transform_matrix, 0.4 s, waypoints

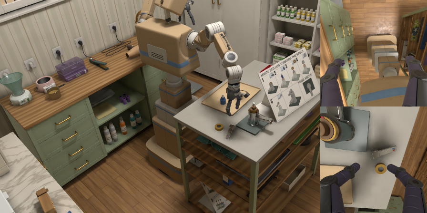R -214 -698 987, -1 0 -100, -100 -8 1, 56, tips 0 -36 146, 0 36 147. L 321 128 1147, 0 0 -100, 0 -100 0, 126, tips 0 75 146, 0 -74 147. Base. Camera -1322 -1505 2035, 49 65 -58, 72 -68 -14
right matrix: 0.076 -0.997 -0.015 -0.214 -0.997 -0.076 -0.001 -0.698 0.000 0.015 -1.000 0.987; gripper: 0.056; thumb: 0.000 -0.036 0.146; index: 0.000 0.036 0.147
left matrix: 1.000 0.001 -0.002 0.321 0.001 -1.000 0.001 0.128 -0.002 -0.001 -1.000 1.147; gripper: 0.126; thumb: 0.000 0.075 0.146; index: 0.000 -0.074 0.147
base: 0.000 0.000 0.000

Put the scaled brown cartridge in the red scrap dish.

right matrix: 0.077 -0.997 -0.010 -0.149 -0.997 -0.077 -0.002 -0.741 0.001 0.010 -1.000 1.033; thumb: 0.000 -0.036 0.145
left matrix: 1.000 0.001 -0.003 0.322 0.001 -1.000 0.001 0.128 -0.003 -0.001 -1.000 1.147
